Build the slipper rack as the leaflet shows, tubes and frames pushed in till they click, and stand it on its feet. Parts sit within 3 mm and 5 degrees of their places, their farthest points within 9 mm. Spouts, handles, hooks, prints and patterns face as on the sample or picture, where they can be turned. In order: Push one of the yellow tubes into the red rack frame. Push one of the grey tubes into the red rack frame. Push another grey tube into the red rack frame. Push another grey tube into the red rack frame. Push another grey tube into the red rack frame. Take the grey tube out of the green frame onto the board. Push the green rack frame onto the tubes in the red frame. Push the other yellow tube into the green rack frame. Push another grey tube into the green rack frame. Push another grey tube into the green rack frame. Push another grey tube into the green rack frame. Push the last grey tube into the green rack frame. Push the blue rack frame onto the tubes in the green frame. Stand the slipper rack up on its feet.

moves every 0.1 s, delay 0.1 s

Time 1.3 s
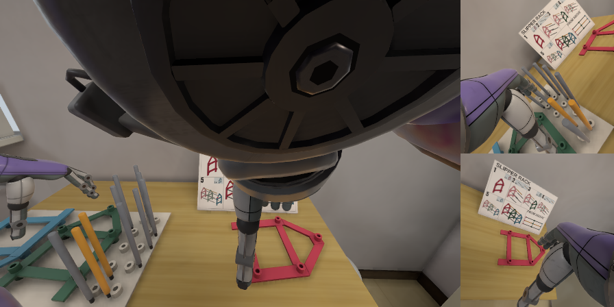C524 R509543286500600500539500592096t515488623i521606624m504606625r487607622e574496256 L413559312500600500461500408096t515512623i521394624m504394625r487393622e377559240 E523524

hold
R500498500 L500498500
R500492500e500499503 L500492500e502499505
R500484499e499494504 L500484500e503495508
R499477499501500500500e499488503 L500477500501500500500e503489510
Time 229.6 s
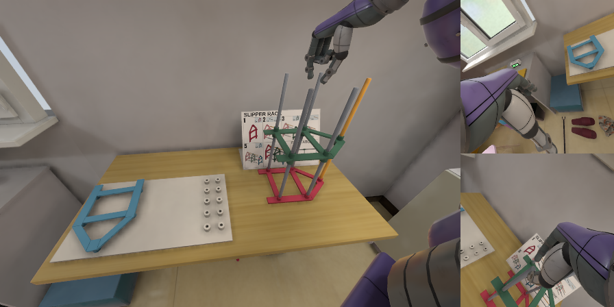C538 R550522351498600504451495587011t515529624i515565625m506544574r490540566e606527294 L373555209500600501556500417096t515512623i521394624m504394625r487393622e408563149 E466538

B495503559
B494503566
B493503573
B492503578
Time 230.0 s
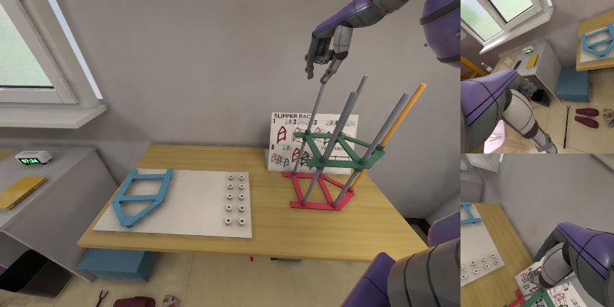C538 R550522351498600504451495587011t515529624i515565625m506544574r490540566e605527296 L373555209500600501556501417096t515512623i521394624m504394625r487393622e409563147 E466538

B492503581
B492503582
B493503583
B493503581
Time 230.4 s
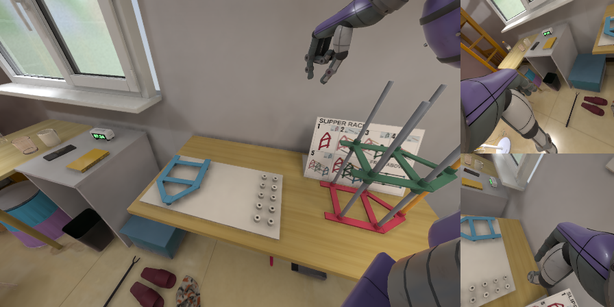C538 R550522351498600504451496587011t515529624i515565625m506544574r490540566e605527296 L373555209500600501556501417096t515512623i521394624m504394625r487393622e409564147 E466538

B493503579
B493503573
B494503565
B495503558
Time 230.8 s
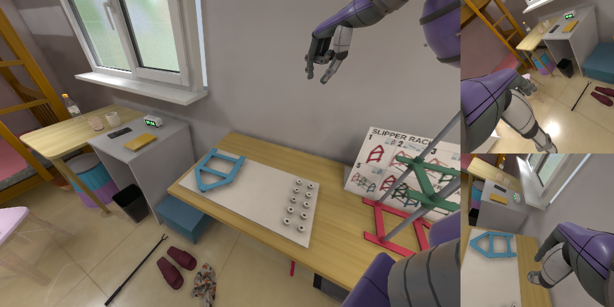C538 R550522351498600504451496587011t515529624i515565625m506544574r490540566e607527294 L373555209500600501556501417096t515512623i521394624m504394625r487393622e408564150 E466538

B495502550
B496502540
B497501528
B499501517
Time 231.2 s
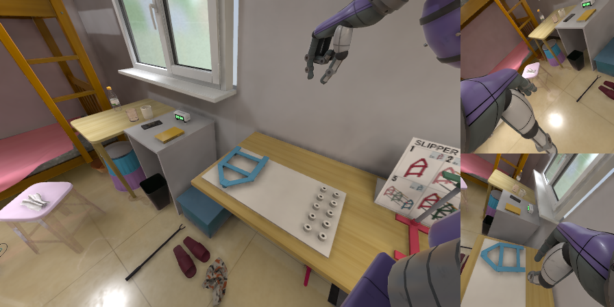C538 R550522351498600504451495587011t515529624i515565625m506544574r490540566e605527296 L373555209500600501556501417096t515512623i521394624m504394625r487393622e409564147 E466538

hold
B501496502
B502490500
B503483500
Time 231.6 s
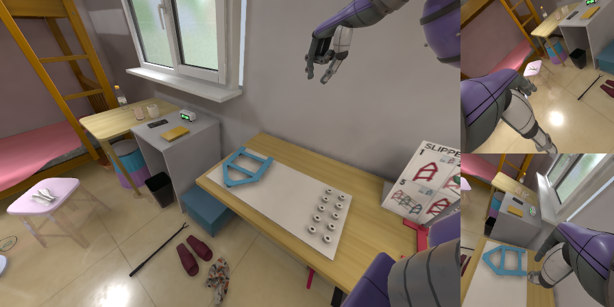C538 R550522351498600504451495587011t515529624i515565625m506544574r490540566e605527296 L373556209500600501556501417096t515512623i521394624m504394625r487393622e410564147 E466538

B504477500
B506472500
B507468500
B507466500
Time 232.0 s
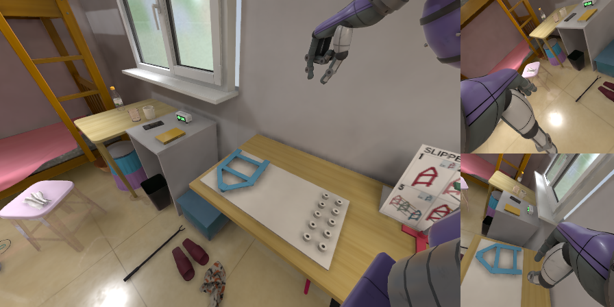C538 R550522351498600504451495587011t515529624i515565625m506544574r490540566e604527295 L373555209500600501556501417096t515512623i521394624m504394625r487393622e408563146 E466538

B507464500
B507464500
B507465500
B506469500
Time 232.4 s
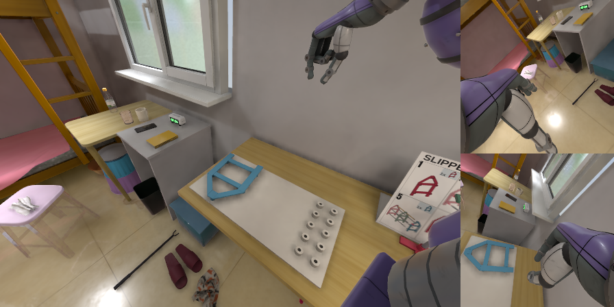C538 R550522351498600504451495587011t515529624i515565625m506544574r490540566e604527295 L373555209500600501556500417096t515512623i521394624m504394625r487393622e409563147 E466538

B506473500
B505478500
B503484500
B502490500
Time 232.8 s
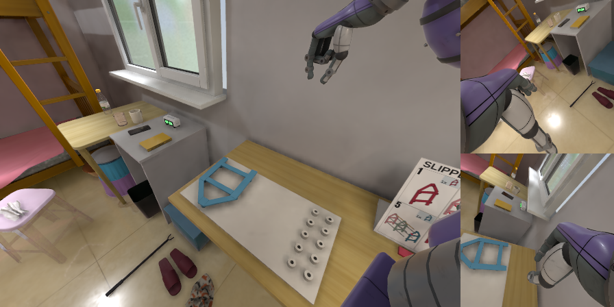C538 R550522351498600504451495587011t515529624i515565625m506544574r490540566e604527295 L373555209500600500556500417096t515512623i521394624m504394625r487393622e408563146 E466538

hold
hold
hold
hold
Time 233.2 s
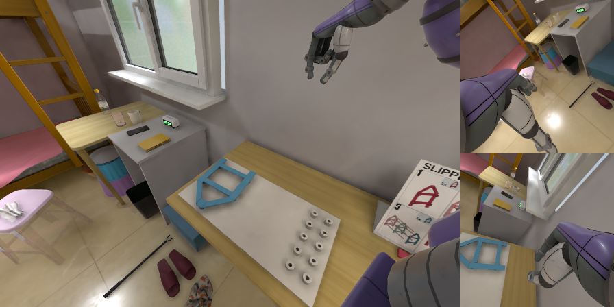C538 R550522351498600504451495587011t515529624i515565625m506544574r490540566e605527296 L373556209500600501556500417096t515512623i521394624m504394625r487393622e409563147 E466538

hold
hold
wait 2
Rt500499500
Rt500494502i500508502m500500507
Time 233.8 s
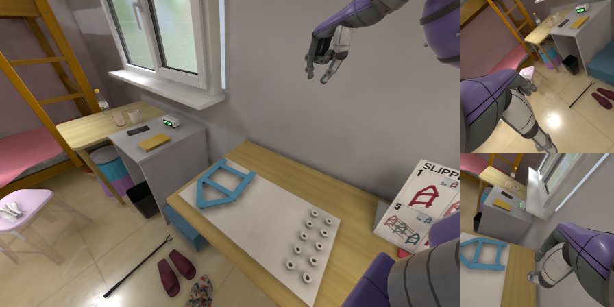C538 R550522351498600504451495587011t515529624i515565625m506544574r490540566e605527296 L373555209500600501556500417096t515512623i521394624m504394625r487393622e409563147 E466538

Rt500480503i501518503m499505525
Rt500470501i504531501m498529545
Rt501468497i505531497m498556542
Rt501477496i506522496m499551525
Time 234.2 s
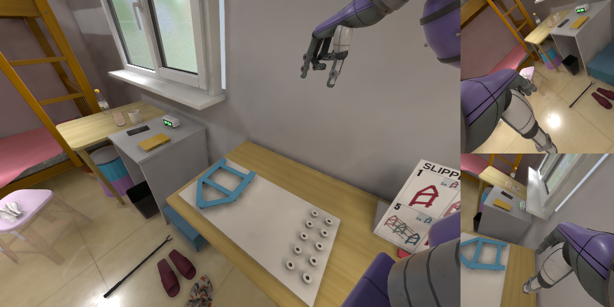C538 R550522351498600504451495587068t515500626i518596627m503570620r490540566e605527296 L373555209500600501556500417096t515512623i521394624m504394625r487393622e409563147 E466538

Ri506510497m503531505
Rm503515500
Rm502508499
R499500500t500503501i500497500m501495499
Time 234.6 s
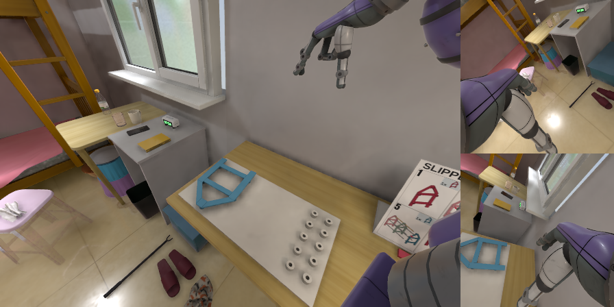C538 R550522351498600504451495587096t515488623i524603625m506605626r490540566e605527296 L373555209500600501556500417096t515512623i521394624m504394625r487393622e409563147 E466538

R496498501t500509501i500492500m500489499
R491501502t500511501i500491500m500488500
R483511504t499512501m500488501
R476524506500501500500t499512500i500492499m500488500
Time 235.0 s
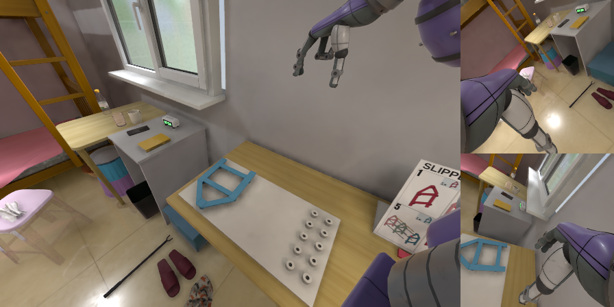C538 R547524352498600504451495587078t515499624i523593626m506591625r490540566e604527297 L373555209500600501556500417096t515512623i521394624m504394625r487393622e409563147 E466538

R472534508500504500500t500512500i500490500m500488500
R470541508500507500500t500510500i500490500m500488500
R469543508500511500500t500510500i500489500m500493500
R468543508500514500500t500510500i500490500m500495500
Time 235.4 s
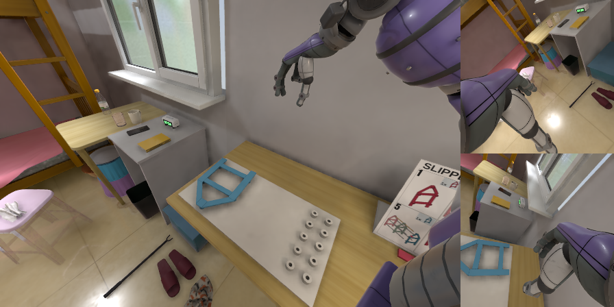C538 R534539355499600504459496591051t515512625i523581626m506577625r490540566e602528299 L373555209500600501556500417096t515512623i521394624m504394625r487393622e409563147 E466538

R468543508499516500500t500502500i500499500
R469543508499517500500i500499500m500499500
R469543508500518500500t500502500i500498500m500498500
R471540508500518500500t500507499i500495499m500497499r500500499
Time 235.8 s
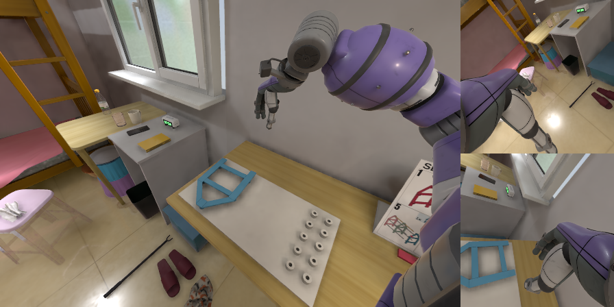C538 R521557359500600503483497598045t515516625i523576626m506575625r490540566e594532308 L373555209500600501556500417096t515512623i521394624m504394625r487393622e409563147 E466538

R471539507500518500500t500501500i500498500m500499500r500501500e470511524
R471540507499519500500t500502500i500499500m500499500
R471539507500519501500m500501500
R471539507500519501500
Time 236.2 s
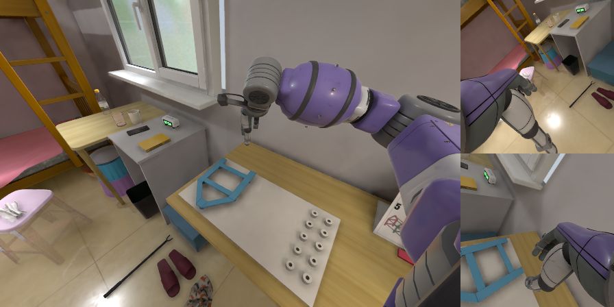C538 R511572361501600502506498600039t515519625i523574626m506573625r490541566e584536316 L373555209500600501556500417096t515512623i521394624m504394625r487393622e409563147 E466538

R471540508499519500500r500499500
R471541508499518500500
R470543508500518500500
R471544507500517500500e456520508
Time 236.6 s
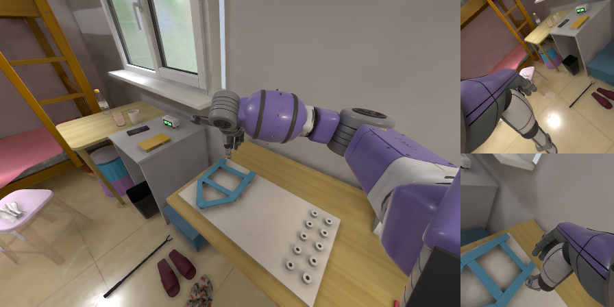C538 R497591365500600501535499594038t515520625i523573626m506574625r490540566e562547324 L373555209500600501556500417096t515512623i521394624m504394625r487393622e409563147 E466538

R472546507500516500500e458520504
R476548506500514501500e461522500
R482549504500511501500e469523496
R487550503500508500500e474522494
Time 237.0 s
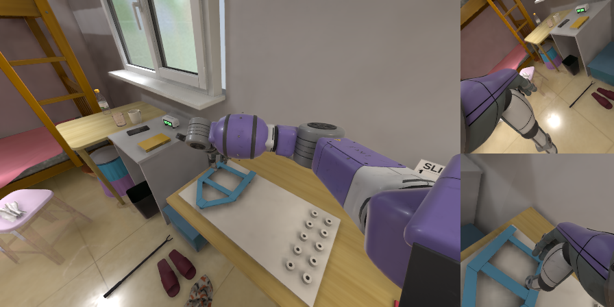C538 R488608367500600500552500585038t515520625i523573626m506574625r490540566e549553325 L373555209500600501556501417096t515512623i521394624m504394625r487393622e409563147 E466538

R491544503
R495537501
R498525500
R500515500
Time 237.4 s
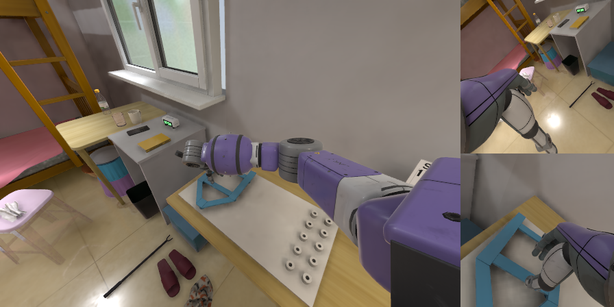C538 R485627368501600500556500583038t515520625i523573626m506574625r490540566e540563322 L373556209500600501556500417096t515512623i521394624m504394625r487393622e409564147 E466538

R501507501
hold
hold
hold
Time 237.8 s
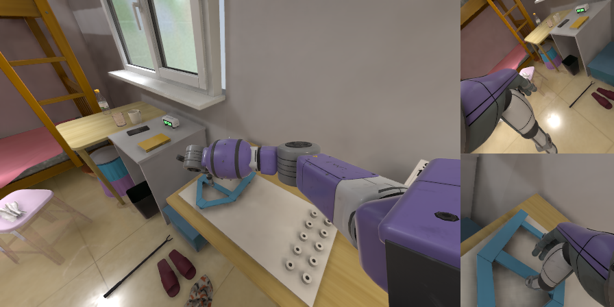C538 R485628368500600500556500583038t515520625i523573626m506574625r490540566e540564321 L373556209500600501556500417096t515512623i521394624m504394625r487393622e409564147 E466538

R500504499
R501510499
R501517499500501501500
R501520500
R501518499
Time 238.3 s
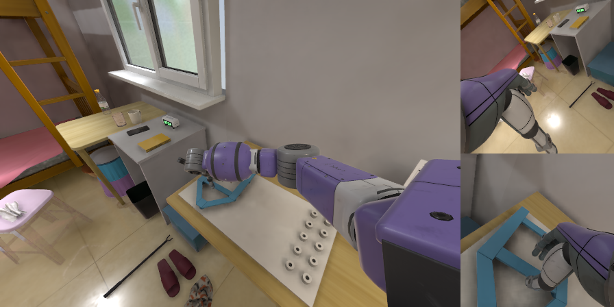C538 R485633368500600500557500582038t515520625i523573626m506574625r490540566e539566320 L373556209500600501556500417096t515512623i521394624m504394625r487393622e409564147 E466538

R501513500
R500507500
hold
hold
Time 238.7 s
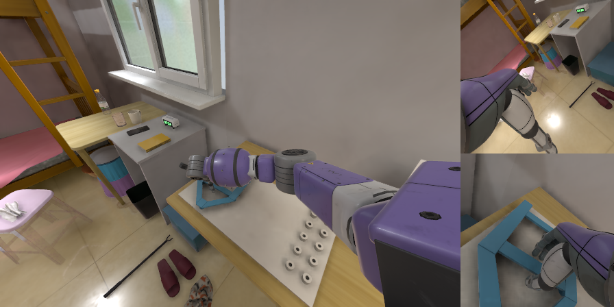C538 R485638368500600500557500582038t515520625i523573626m506574625r490540566e538568319 L373556209500600501556500417096t515512623i521394624m504394625r487393622e409564147 E466538

hold
Rt500505500i500495500m500496501
hold
Rt500505500i500494500m500495500
Rt500505500i500494500m500494500
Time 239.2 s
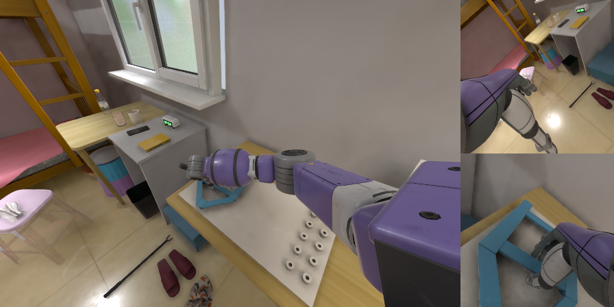C538 R485638368499600500557500582030t515524625i523569626m506570626r490540566e538568319 L373556209500600501556500417096t515512623i521394624m504394625r487393622e409564147 E466538

Rt500505500i500494500m500494500
Rt500505500i500494500m500495500
Rt500500499i500500499m500494500
Rt500505499i500497499m500497499
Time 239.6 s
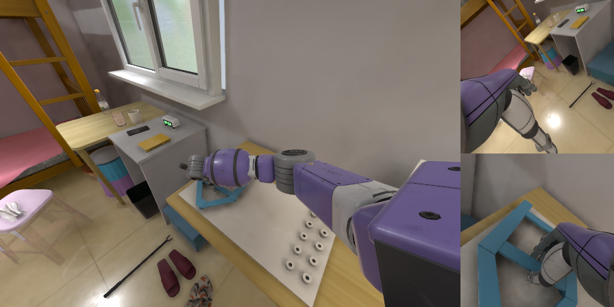C538 R485638368499600500557500582022t515527625i524564626m506564626r490540566e538568319 L373556209500600501556500417096t515512623i521394624m504394625r487393622e409564147 E466538

Rt501513496i499493498m500495497r500500498
Rt502521494i499490497m500493496r500500497
R500496500t502521493i499490497m499492496r500500497
R500490500m499491497r500500497
R500479500500498500500i498490497r500500497e507488506
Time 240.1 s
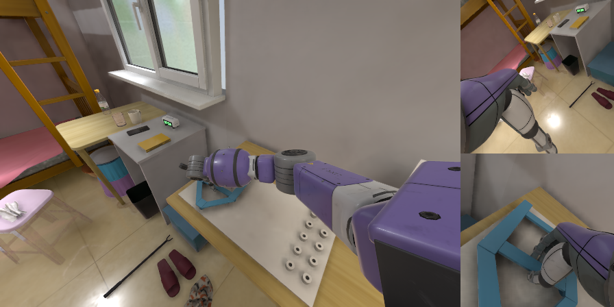C538 R485638368500600500557500582019t515529624i524563625m506563625r490540564e538568319 L373556209500600501556500417096t515512623i521394624m504394625r487393622e409564147 E466538

R501469500500494500500i498489497m500491496r500500497e512483509
R500460501500489500500t502519494m500490495r500500497e518480509
R500457500500484499500e522479508
R500458500501482499500i498488496r500501497e522479506
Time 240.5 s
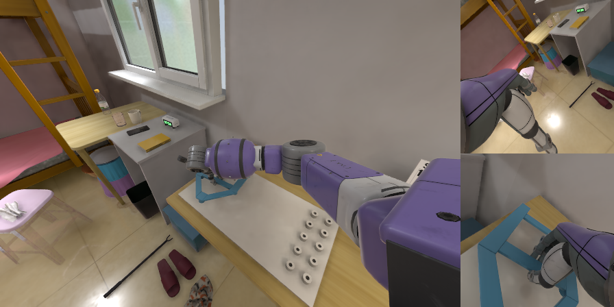C538 R485626368499600500550500587019t515530624i524564626m506564626r490540560e543562322 L373555209500600501556500417096t515512623i521394624m504394625r487393622e409563147 E466538

R500461500501481500500e522480504
R499464500500480500500
R500466499500480500500m499490496r500501499
R500468499500481500500
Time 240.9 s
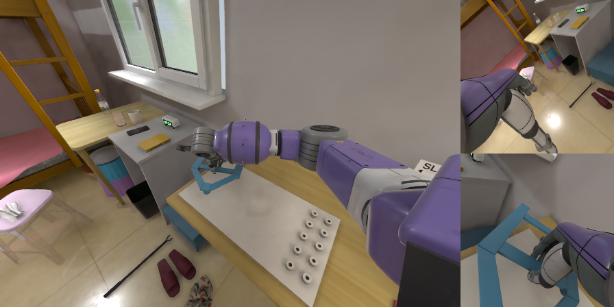C538 R485608368500600501520499598019t515530624i524563626m507564625r490541557e555552324 L373556209500600501556500417096t515512623i521394624m504394625r487393622e409564147 E466538

R500469500500481500500
R499470500500481500500r499501499
R499471500500480500500
R499472499500480500500
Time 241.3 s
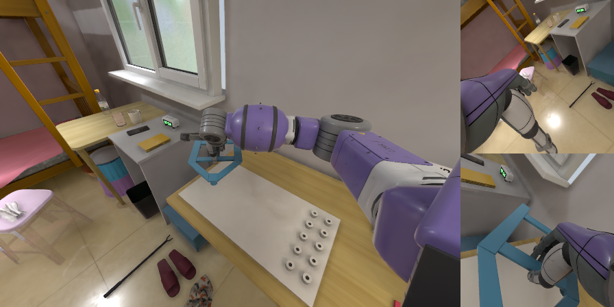C538 R485595367500600501492499600019t515530624i524563626m506564625r490542556e562546324 L373556209500600501556500417096t515512623i521394624m504394625r487393622e409564147 E466538

R500473499500481500500
R500473499500481501500e514485498
R500473500500480501500
R500473499501480500500
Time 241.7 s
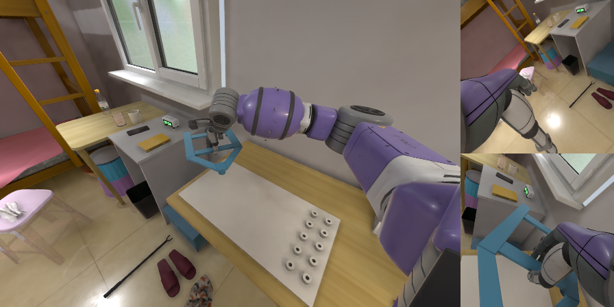C538 R485585367499600501468499595019t515530624i524563626m506564625r489542556e566542323 L373556209500600501556500417096t515512623i521394624m504394625r487393622e409563147 E466538

R499473499501481500500
R499474499500480500500
R499475500500480501500
R500475499500481501500
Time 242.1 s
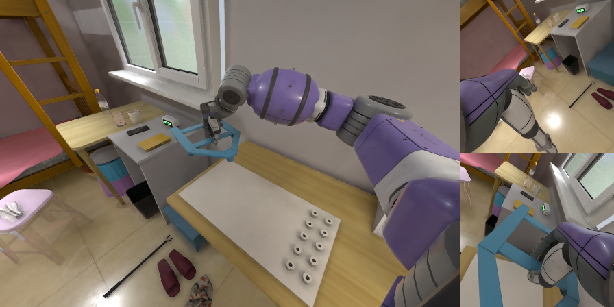C538 R485572367499600501439499579019t515530624i524563626m506564625r489542556e571537322 L373555209500600501556500417096t515512623i521394624m504394625r487393622e409563147 E466538

R499474499500481500500
R499474498500480500500
R498475498500480500500
R499475498501480501500
